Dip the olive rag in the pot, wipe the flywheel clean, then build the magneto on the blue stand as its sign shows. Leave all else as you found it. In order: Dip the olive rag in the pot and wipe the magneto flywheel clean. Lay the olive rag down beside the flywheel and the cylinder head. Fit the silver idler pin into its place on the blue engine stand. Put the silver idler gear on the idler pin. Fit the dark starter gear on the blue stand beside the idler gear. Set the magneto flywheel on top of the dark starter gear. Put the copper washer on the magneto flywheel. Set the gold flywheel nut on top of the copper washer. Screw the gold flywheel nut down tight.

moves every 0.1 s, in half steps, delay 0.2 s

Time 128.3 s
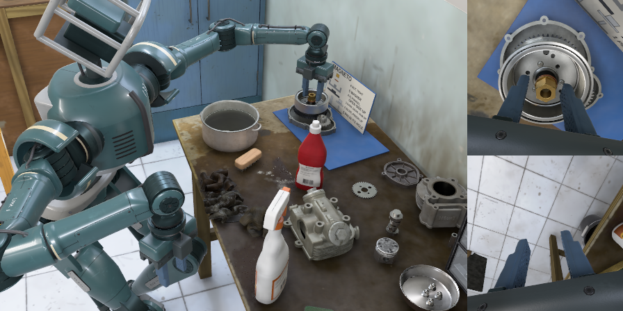C538 R470708421500600500561500579040e400669397 L566729623500600500578500437040e493681641

L498476499
L495454497500500500530
L477438489
L454432483
L436438479
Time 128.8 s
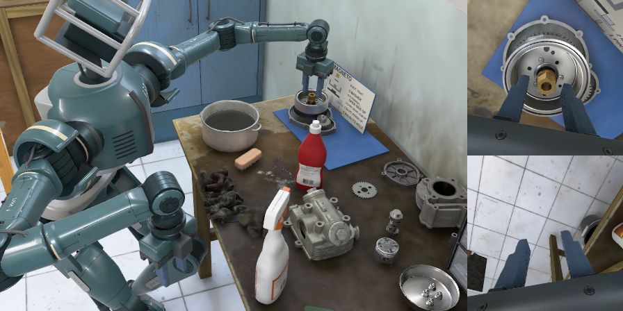C538 R470708421500600500561500579040e400669397 L565724623500600500578500437043e493680641

L426448473
L424456472
L429460475
L445468480
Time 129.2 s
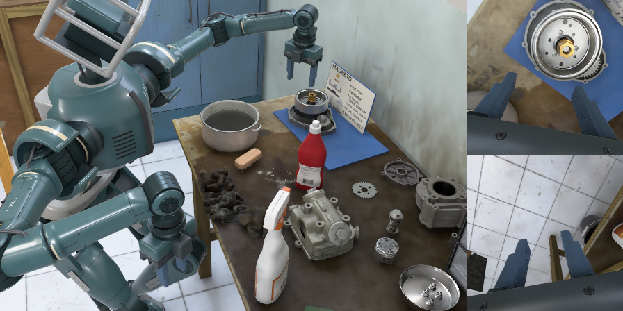C538 R470708421500600500561500579040e400669397 L555712619501600500578500437070e486678645

L462480485
L481490493
hold
hold
